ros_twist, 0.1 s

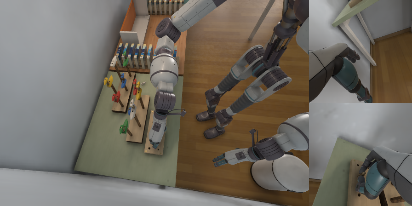R 604 196 796, 4 5 -100, 69 72 6, 0, tips 24 42 133, 28 69 135, 9 54 86. L 249 382 652, 0 0 -100, -100 0 0, 119, tips 21 14 152, 30 -130 154, 6 -130 154. Base. Camera 621 402 1627, -6 -46 -89, -96 28 -8

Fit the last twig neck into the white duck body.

right_twist: {linear: {x: -0.002, y: 0.000, z: 0.015}, angular: {x: 0.00, y: 0.00, z: 0.00}}
right_gripper: {position: 0.000}
right_thumb: {thumb_x: 0.000, thumb_y: 0.000, thumb_z: 0.000}
right_index: {index_x: 0.000, index_y: 0.000, index_z: 0.000}
right_middle: {middle_x: 0.000, middle_y: 0.000, middle_z: 0.000}
left_twist: {linear: {x: 0.000, y: 0.000, z: 0.000}, angular: {x: 0.00, y: 0.00, z: 0.00}}
left_gripper: {position: 0.119}
left_thumb: {thumb_x: 0.000, thumb_y: 0.000, thumb_z: 0.000}
left_index: {index_x: 0.000, index_y: 0.000, index_z: 0.000}
left_middle: {middle_x: 0.000, middle_y: 0.000, middle_z: 0.000}
cmd_vel: {linear: {x: 0.000, y: 0.000}, angular: {z: 0.00}}
